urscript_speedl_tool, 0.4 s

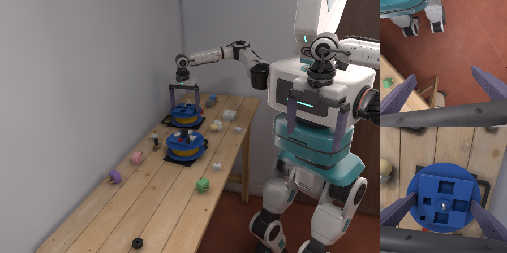R -71 706 1539, 0 100 0, -93 0 36, 126. L 316 470 773, 0 100 0, 65 0 -76, 128. Base. Camera 794, -3 47 88, 100 7 0

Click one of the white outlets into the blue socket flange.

speedl(in_tool([0.002, 0.001, -0.052, 0.00, 0.00, 0.01]), a=5) # right
rq_move(4) # right
speedl(in_tool([0.000, 0.000, 0.000, 0.00, 0.00, 0.00]), a=5) # left
rq_move(0) # left
set_base([0.000, 0.000, 0.000])
